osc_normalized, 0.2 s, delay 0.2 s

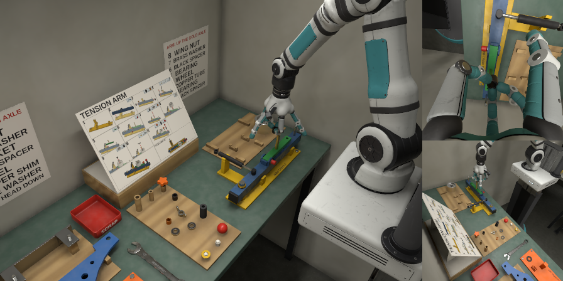R 444 -171 197, 0 0 -100, 70 -71 0, 14, tips 0 -16 131, 90 -29 145, 9 12 132, -9 12 132, -100 -33 140. Base. Camera -17 802 953, 49 -62 -61, -78 -63 2

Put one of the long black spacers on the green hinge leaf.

[-0.002, -0.061, 0.022, 0.000, 0.000, 0.000, 0.99, 0.000, 0.000, 0.000, 0.000, 0.000, 0.000, 0.000, 0.000, 0.000, 0.000, 0.000, 0.000, 0.000, 0.000, 0.000, 0.000, 0.000, 0.000]
